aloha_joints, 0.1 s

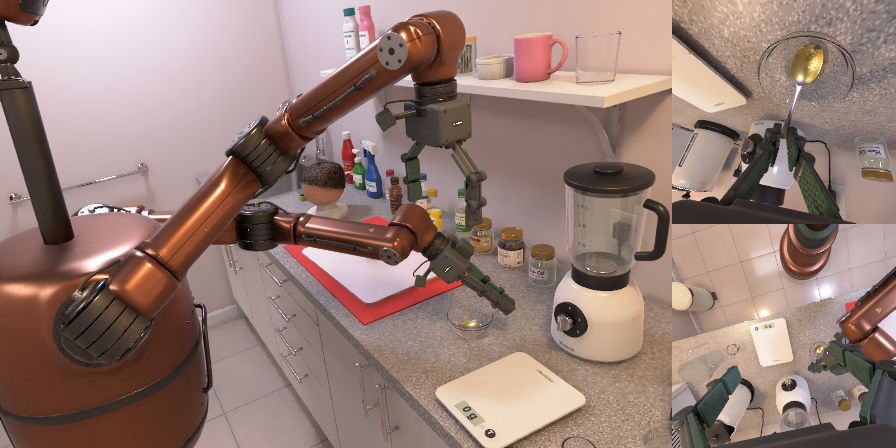R joints 125 6 92 79 67 115 113, 593 -384 380, 0 0 -100, 0 100 0, 138. L joints 93 -4 -68 38 66 -44 21, 802 -304 80, 51 -51 -69, 70 71 0, 12. Torso joints 372. Camera 133 -1001 702, 37 84 -39, 88 -45 -14
[1.629, -0.066, -1.191, 0.662, 1.153, -0.760, 0.363, 0.09, 2.186, 0.110, 1.604, 1.385, 1.171, 2.011, 1.970, 1.00, 0.372]

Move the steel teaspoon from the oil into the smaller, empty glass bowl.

[1.630, -0.072, -1.190, 0.651, 1.157, -0.758, 0.356, 0.22, 2.186, 0.110, 1.604, 1.385, 1.171, 2.011, 1.970, 1.00, 0.372]
